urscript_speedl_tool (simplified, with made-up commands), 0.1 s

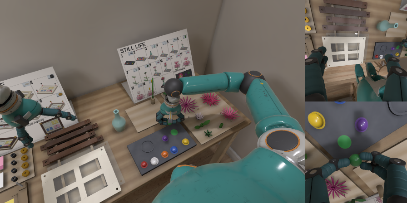R 71 703 489, -1 100 1, -100 -1 5, 18, tips 0 -21 129, 12 14 131, -12 14 131. L -330 484 313, 20 97 14, 85 -24 46, 126, tips 0 75 145, 12 -74 147, -12 -74 147. Base. Camera 750, -1 75 66, 100 1 0

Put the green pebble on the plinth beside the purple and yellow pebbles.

right: speedl(in_tool([0.062, -0.057, 0.076, -0.01, 0.01, 0.33]), a=5)
right: rq_move(249)
right: set_thumb([0.000, 0.000, 0.000])
right: set_index([0.000, 0.000, 0.000])
right: set_middle([0.000, 0.000, 0.000])
left: speedl(in_tool([0.000, 0.000, 0.000, 0.00, 0.00, 0.00]), a=5)
left: rq_move(0)
left: set_thumb([0.000, 0.000, 0.000])
left: set_index([0.000, 0.000, 0.000])
left: set_middle([0.000, 0.000, 0.000])
set_base([0.000, 0.000, 0.00])
